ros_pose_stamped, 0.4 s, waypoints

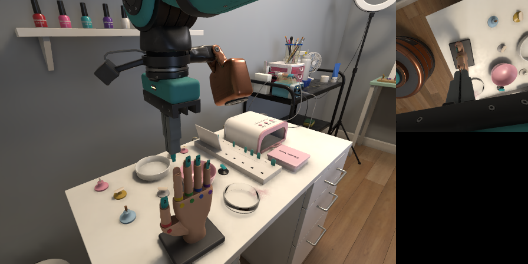R 709 29 261, 0 0 -100, 99 -14 0, 1. Camera 440 208 435, 68 -60 -42, -67 -74 -1
pose: {position: {x: 0.7090, y: 0.0289, z: 0.2605}, orientation: {x: 0.756, y: 0.655, z: -0.001, w: 0.001}}
gripper: {position: 0.0010}

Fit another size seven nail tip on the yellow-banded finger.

pose: {position: {x: 0.6994, y: 0.0287, z: 0.2585}, orientation: {x: 0.757, y: 0.653, z: -0.002, w: 0.000}}
gripper: {position: 0.0000}
